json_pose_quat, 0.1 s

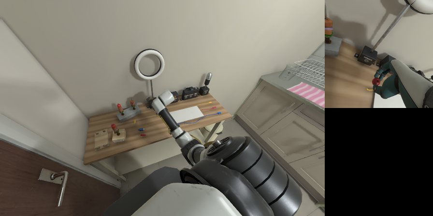R 509 -377 92, 2 1 -100, 85 -53 1, 17, tips 14 30 124, 25 62 126, 6 62 125, -10 41 57, -21 41 52. Base. Head -36 47. Camera 55 -51 697, 55 -39 -74, -59 -81 0
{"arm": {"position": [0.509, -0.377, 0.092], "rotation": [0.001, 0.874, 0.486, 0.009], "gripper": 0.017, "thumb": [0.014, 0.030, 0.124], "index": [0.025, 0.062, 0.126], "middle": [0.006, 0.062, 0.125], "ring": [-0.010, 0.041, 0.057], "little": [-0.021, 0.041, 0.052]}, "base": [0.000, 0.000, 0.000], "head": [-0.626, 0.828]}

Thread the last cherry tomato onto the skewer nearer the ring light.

{"arm": {"position": [0.542, -0.337, 0.121], "rotation": [0.000, 0.878, 0.478, 0.009], "gripper": 0.003, "thumb": [0.017, 0.043, 0.120], "index": [0.023, 0.055, 0.124], "middle": [0.006, 0.058, 0.123], "ring": [-0.010, 0.043, 0.056], "little": [-0.021, 0.041, 0.051]}}
